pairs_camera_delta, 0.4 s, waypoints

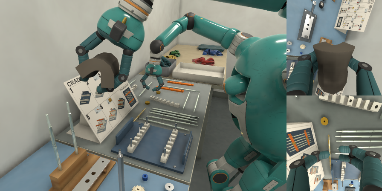R 43 -29 1044, -11 94 32, 93 21 -29, 19, tips 0 -19 129, 12 18 131, -12 18 131. L -99 -32 392, -52 80 31, -85 -50 -14, 23, tips 0 21 146, 12 -20 147, -12 -19 147. Base. Camera 554, 1 -90 -43

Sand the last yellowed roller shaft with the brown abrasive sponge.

R: position x=-1 y=+2 z=-1 rotation rx=-0.1 ry=+0.6 rz=-0.2 grip=-1 thumb thumb_x=+0 thumb_y=+1 thumb_z=-1 index index_x=+0 index_y=-1 index_z=+0 middle middle_x=+0 middle_y=-1 middle_z=+0 | L: position x=-3 y=+4 z=-1 rotation rx=+0.2 ry=+0.1 rz=-0.1 grip=-3 thumb thumb_x=+0 thumb_y=-2 thumb_z=-1 index index_x=+0 index_y=+2 index_z=-1 middle middle_x=+0 middle_y=+3 middle_z=-1 | base forward=-15 left=-6 turn_left=-2.0
